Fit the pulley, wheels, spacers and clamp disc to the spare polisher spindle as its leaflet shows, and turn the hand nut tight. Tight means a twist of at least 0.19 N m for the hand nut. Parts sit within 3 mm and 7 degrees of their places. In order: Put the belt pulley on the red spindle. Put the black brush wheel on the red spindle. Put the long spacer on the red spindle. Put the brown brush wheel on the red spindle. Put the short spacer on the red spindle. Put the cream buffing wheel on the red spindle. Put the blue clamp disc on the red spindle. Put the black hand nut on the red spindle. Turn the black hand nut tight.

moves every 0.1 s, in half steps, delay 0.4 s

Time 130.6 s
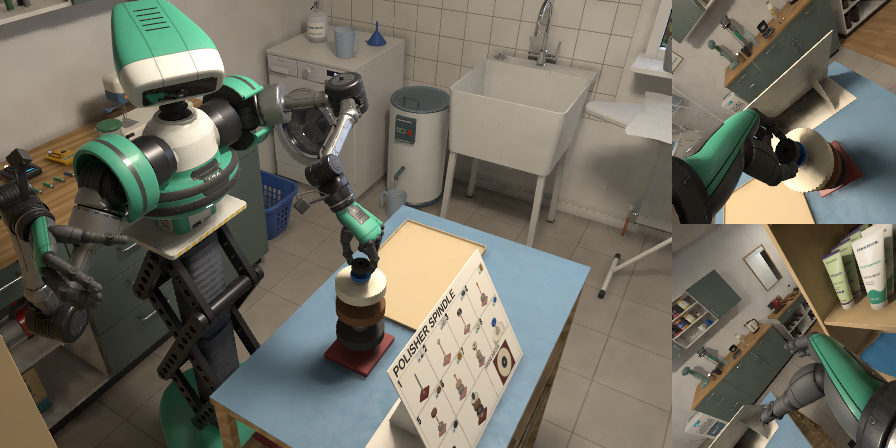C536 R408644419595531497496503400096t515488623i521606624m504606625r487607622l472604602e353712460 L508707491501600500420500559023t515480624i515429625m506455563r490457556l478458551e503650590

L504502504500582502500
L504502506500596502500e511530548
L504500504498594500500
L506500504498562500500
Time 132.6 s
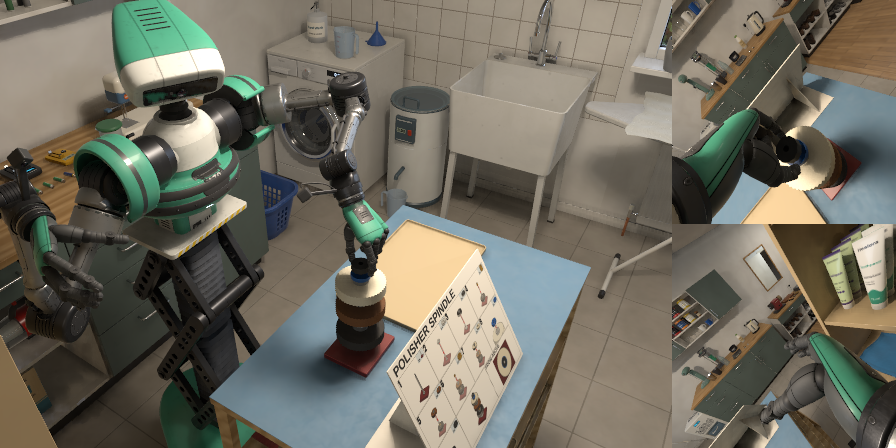C536 R408644419595531497496503400096t515488623i521606624m504606625r487607622l472604602e353712460 L508707491500600500428500570035t517487625i515419626m506457566r490459558l478459552e504651594

L498498498502398500500m500500502r500500502l501501504e458500407
L496500498502398500500i501500500r500500502l500500502
L498498500502418500500r500500502
L496502500502456500500l500500501
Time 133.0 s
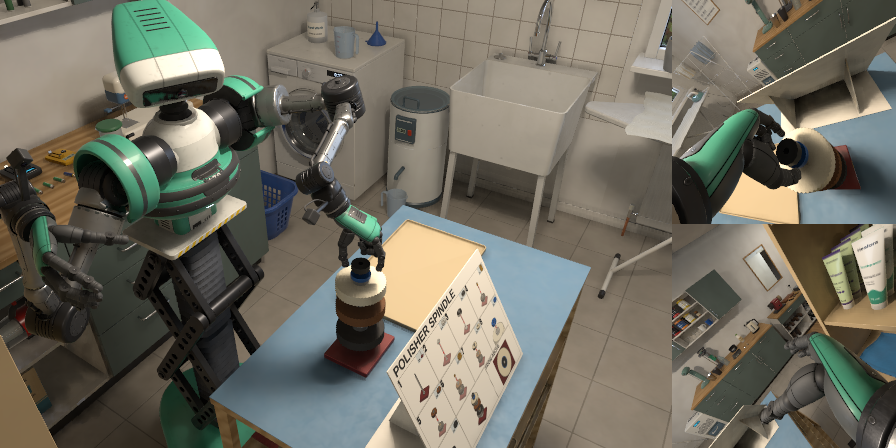C536 R408643419595531497496503400096t515488623i521606624m504606625r487607622l472604602e353712460 L509707491500600499400500507039t515490625i514416626m506456573r490460563l478461557e498649578

hold
hold
L500498504500500500500
hold
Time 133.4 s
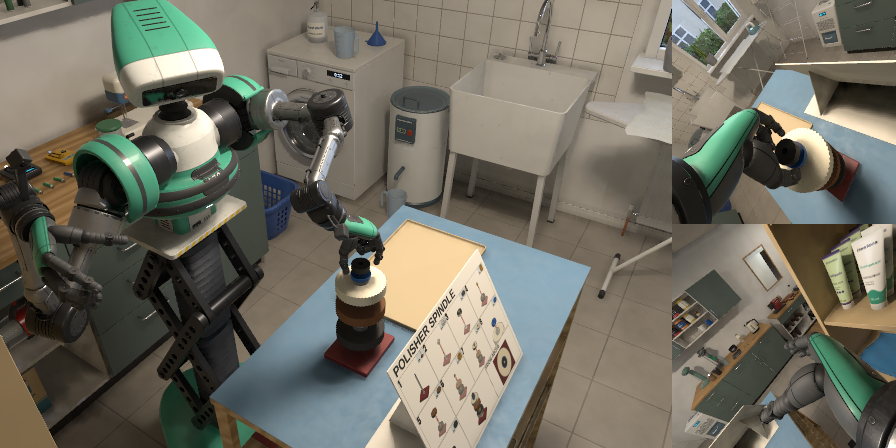C536 R408644419595531497496503400096t515488623i521606624m504606625r487607622l472604602e353712461 L508707491500600499410500456039t515490625i515416626m506457574r490460565l478461559e492651566

L500500500
hold
hold
L500498500500502502500t500496500i500504500
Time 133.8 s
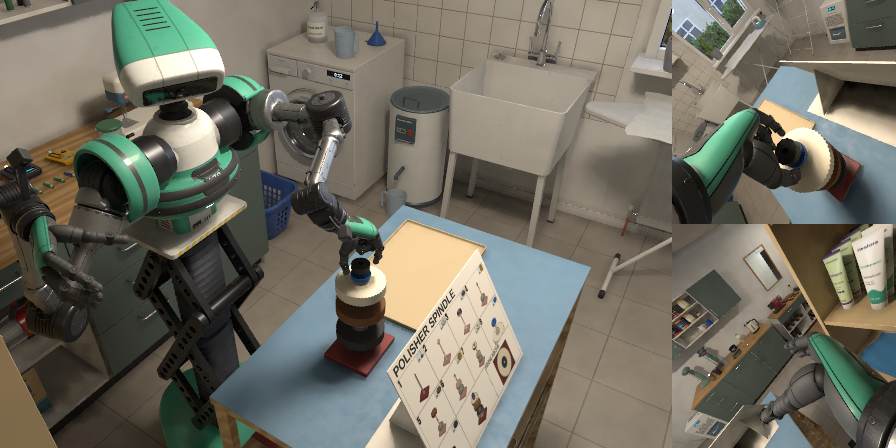C536 R408643419595531497496503400096t515488623i521606624m504606625r487607622l472604602e353712461 L508707491501600500411500454039t515490625i515416626m506457574r490460566l478461560e491652564

L500498500502504502500
Lt500496500i500504500
L500500500500506500500t500497500i500505500
L500500500500506500500t500497500i500505500
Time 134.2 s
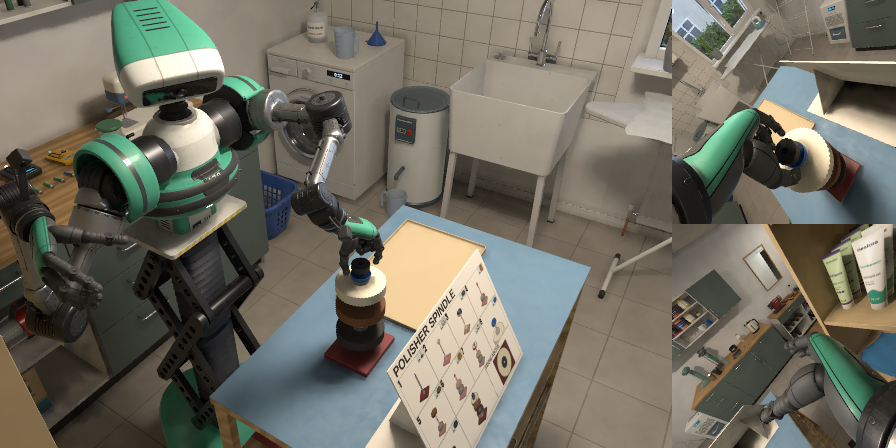C536 R408644419595531497496503400096t515488623i521606624m504606625r487607622l472604602e353712461 L508707491500600500411500454038t515489625i515417626m506457574r490460566l478461560e491652565

L500498500500508500500t500497500i500506500
L500498498500508500500t500496500i500506500
L500498500498510500500t500495500i500506500
L500500500500518500500i500507500
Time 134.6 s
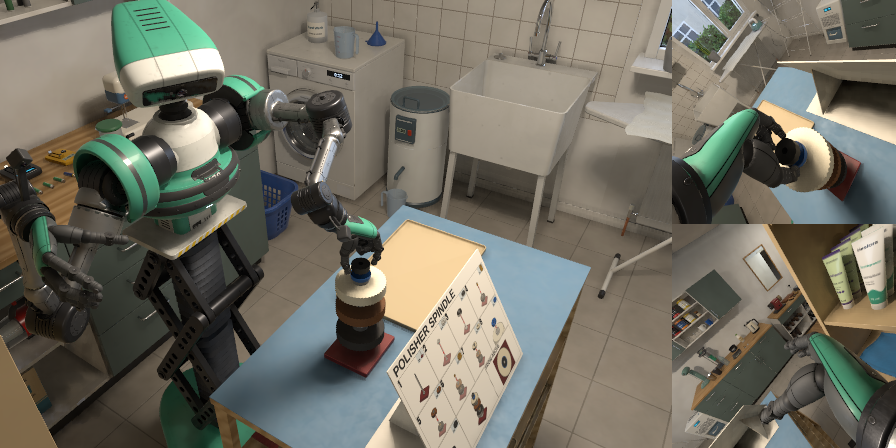C536 R408644419595531497496503400096t515488623i521606624m504606625r487607622l472604602e353712461 L508707491500600500410500457031t515485625i515423626m506457574r490460566l478461560e491652565

L500500500500532500500t500499499i500503499
L500500500500564500500t500495499i501507498m500500499l501499499e527486552
L500500502498596500500t500490498i501511497m500500497r500500497l501500497
L500498502498616500500t500488498i502513497l501500497e542490599
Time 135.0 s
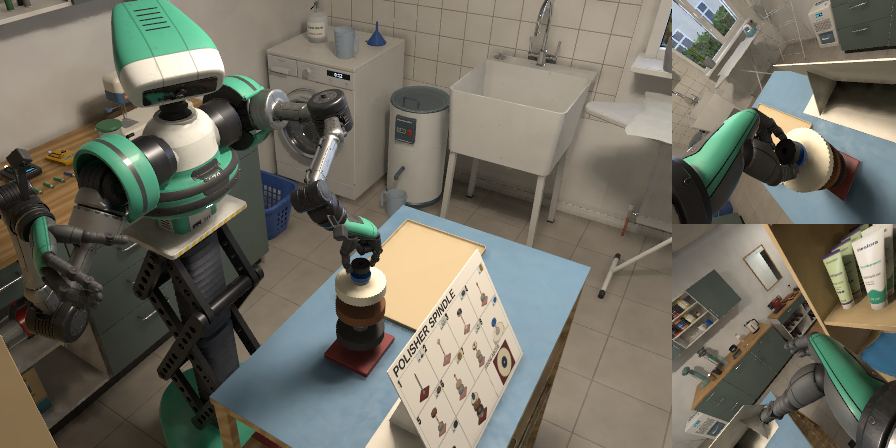C536 R408644419595531497496503400096t515488623i521606624m504606625r487607622l472604602e353712460 L508707491500600500406500465024t515481625i515428626m506457574r490460566l478461560e493651567

L500498502500620500500m500500497r500500497l501500497
L500498502500620500500m500500497r500500497l501500497e530512595
L500498502500620502500m500500497
L500498502498614502500m500500497r500500497l500500498
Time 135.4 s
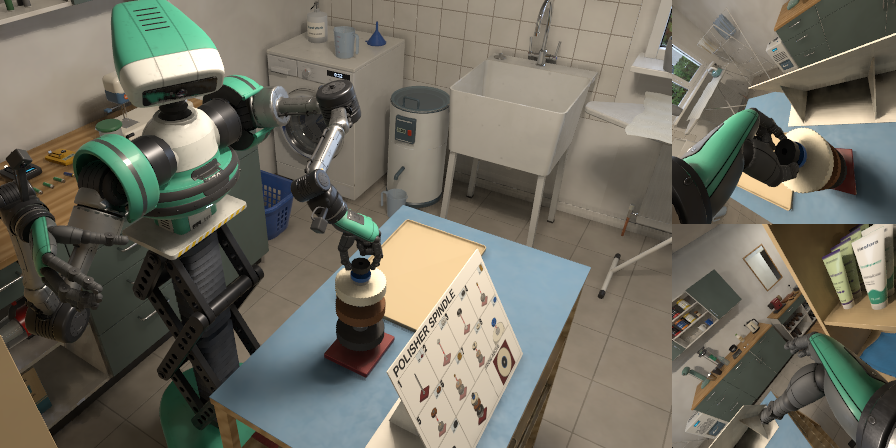C536 R408644419595531497496503400096t515488623i521606624m504606625r487607622l472604602e353712461 L508707490500600500401500511023t516481624i515430625m506457572r490460564l479461558e497649576

L502498502498606502500t498489498m500500497r500499497l500500498
L502498502498602502500e508538524
L504498502498600502500m500500497r500499498l500499498
L504496502498602502500
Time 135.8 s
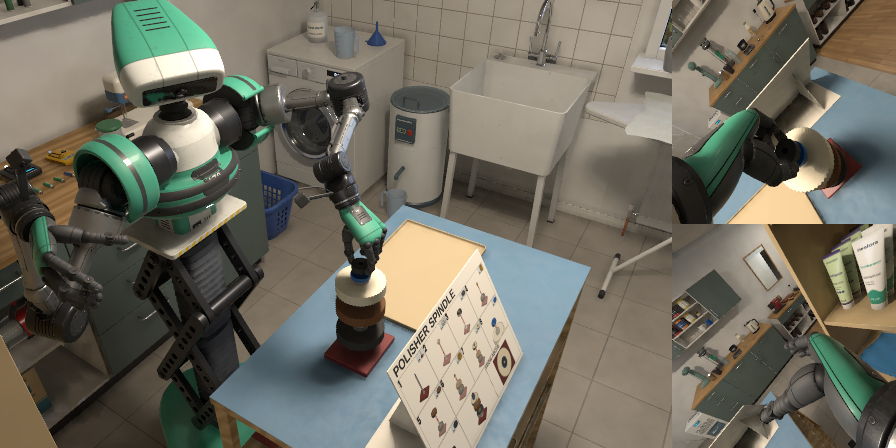C536 R408644419595531497496503400096t515488623i521606624m504606625r487607622l472604602e353712461 L508707490500600501449499586022t516480624i516430625m506457568r490460560l479461554e505653597

L506498502500610502500e495562446
L506496502498604502500m500499498r500499499l500499499
L504498500498568504500
hold
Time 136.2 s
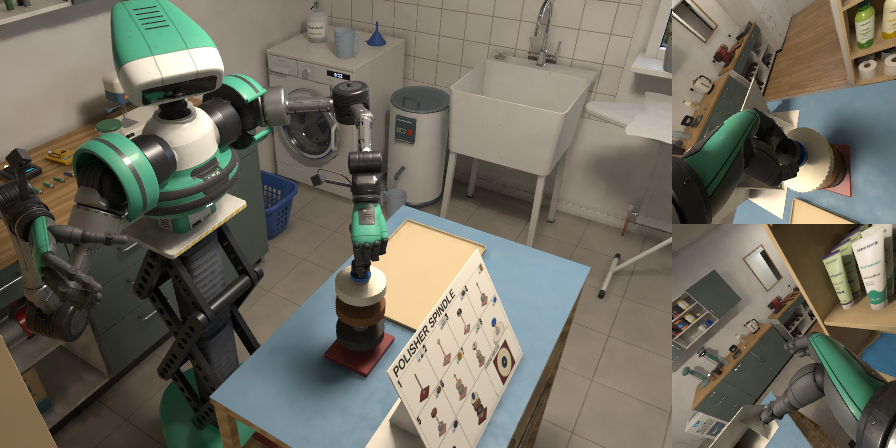C536 R408644419595531497496503400096t515488623i521606624m504606625r487607622l472604602e353712461 L508707490501600501515499599022t517480624i516429625m506457565r490459558l479460552e506661598

Lm500499499r499499499l500499499
hold
hold
L502500500500500500500
